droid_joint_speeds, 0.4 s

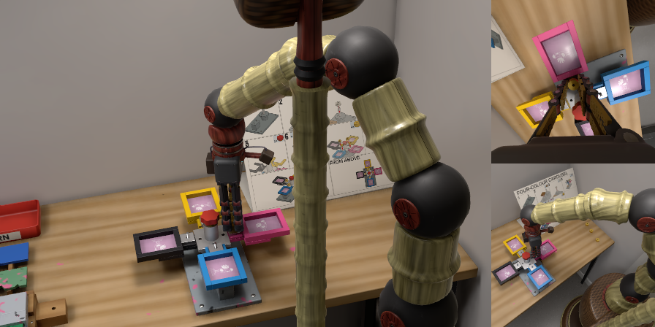R joints -33 -1 30 97 0 53 -45, 457 273 107, 0 0 -100, -98 20 0, 23. Torso joints 121. Camera -799 341 1059, 84 -7 -54, -11 -99 -5

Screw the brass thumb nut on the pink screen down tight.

[0.00, 0.01, 0.00, 0.00, 0.00, 0.00, -1.05, 0.71, 0.000]
